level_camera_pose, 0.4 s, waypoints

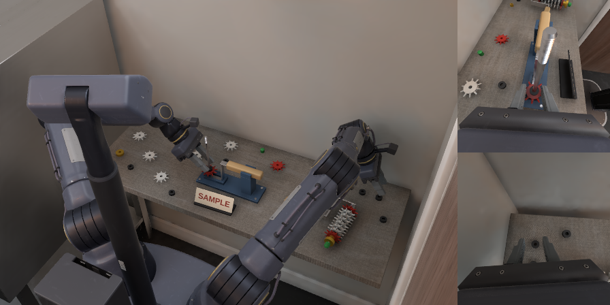R 421 1137 1009, 48 87 -15, -30 0 -95, 36. L -120 1126 1118, 62 74 -25, -38 0 -92, 31. Base. Camera 1192, -3 69 72, 100 4 0
R605784502548587485470500405036 L470782530562574475462500408031 B500500500

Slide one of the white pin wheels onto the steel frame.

L462775545554574460440500420050
